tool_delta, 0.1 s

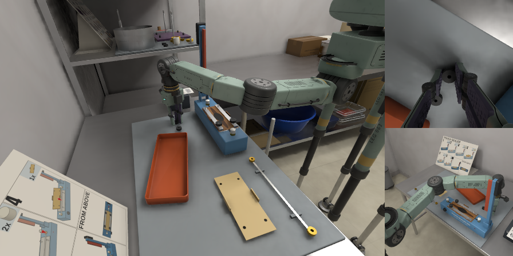R -104 451 759, 0 100 0, 73 0 68, 22. Base. Camera 1281, -3 55 84, 100 6 0

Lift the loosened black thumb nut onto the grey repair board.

R500500501500500500514
